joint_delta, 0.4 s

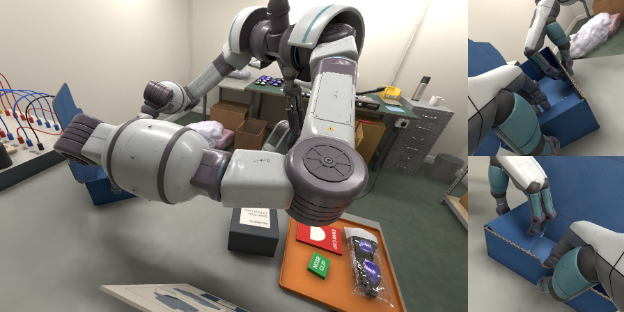R joints 52 38 -46 125 28 -77 58, 609 -39 49, -2 26 -96, 99 11 1, 0, tips 22 48 153, 27 66 154, 5 63 153. L joints 85 43 -72 94 104 -60 -55, 691 71 65, 0 -12 -99, 5 99 -12, 50, tips 21 -23 153, 30 -93 155, 6 -93 154. Torso joints 472. Base. Camera 668 677 491, -46 -72 -51, -87 49 9

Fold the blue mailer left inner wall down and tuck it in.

R501500500500501499499500t503529488i501481492m501490495 L522488475504451482544499t500500500i500500500m499500501 B500500500
